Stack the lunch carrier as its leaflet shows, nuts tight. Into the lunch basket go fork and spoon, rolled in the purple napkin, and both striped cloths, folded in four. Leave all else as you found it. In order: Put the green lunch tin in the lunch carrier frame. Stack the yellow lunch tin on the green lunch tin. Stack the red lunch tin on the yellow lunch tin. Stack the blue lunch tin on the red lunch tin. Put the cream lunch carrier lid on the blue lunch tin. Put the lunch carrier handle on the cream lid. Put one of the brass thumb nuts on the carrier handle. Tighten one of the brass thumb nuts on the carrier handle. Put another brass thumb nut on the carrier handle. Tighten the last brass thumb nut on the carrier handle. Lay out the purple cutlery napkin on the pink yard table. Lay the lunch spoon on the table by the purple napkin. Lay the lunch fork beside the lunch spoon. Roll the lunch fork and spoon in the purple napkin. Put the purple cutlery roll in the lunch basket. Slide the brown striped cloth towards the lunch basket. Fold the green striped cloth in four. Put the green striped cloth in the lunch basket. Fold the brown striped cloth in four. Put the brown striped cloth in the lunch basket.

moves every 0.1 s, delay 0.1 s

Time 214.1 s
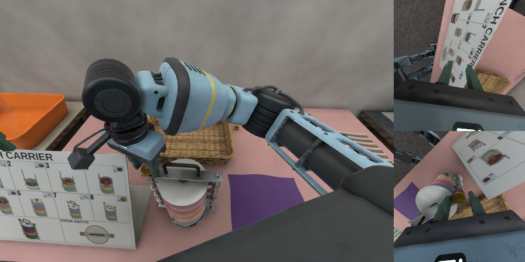C546 R469583299500600499409500541042e539554319 L407560293500600500494500600032e369512225 E482546

R500500499
R499500499
hold
hold
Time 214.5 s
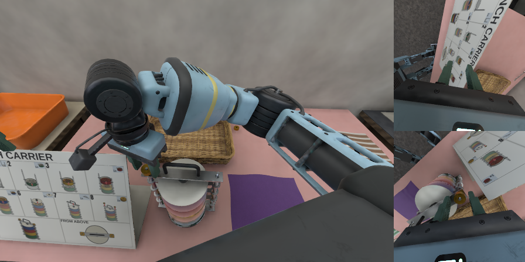C546 R469583299499600499409500540042e540554320 L407560293500600500494500600032e369512225 E482546

R500500500500500500497
hold
hold
R500500500500500500497
hold
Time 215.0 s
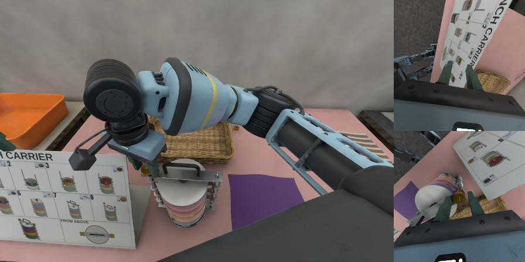C546 R469583299499600499409500540039e540554320 L407560293500600500494500600032e369512225 E482546

R500500500500500500497
hold
R500500500500500500497
hold
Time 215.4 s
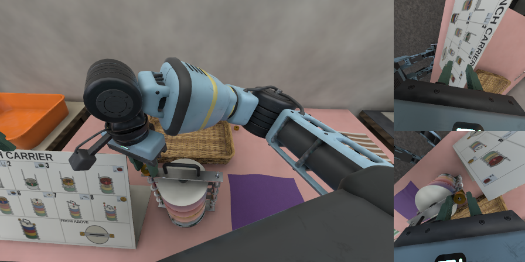C546 R469583299499600499408500540033e540554320 L407560293500600500494500600032e369512225 E482546

R500500500500500500497
hold
R500500500500500499497
hold
